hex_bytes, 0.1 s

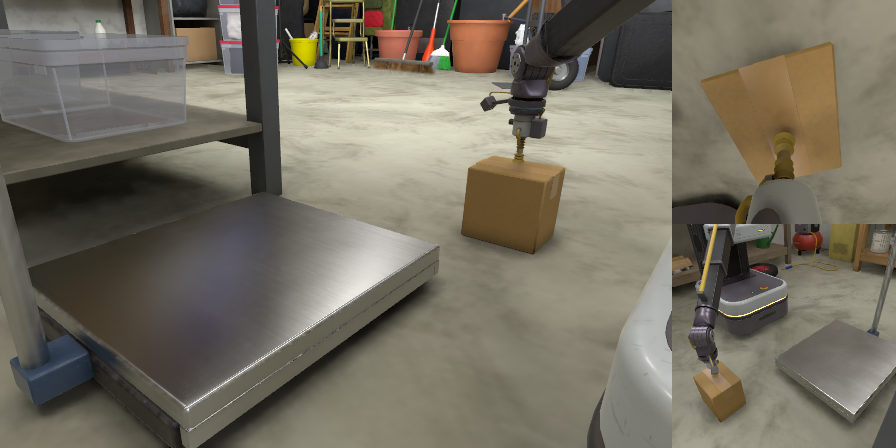R 379 269 1001, 0 100 0, 64 0 77, 0. Camera 437, 0 38 93, 100 0 0

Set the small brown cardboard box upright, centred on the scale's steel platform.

8007FD82B800800800FFF
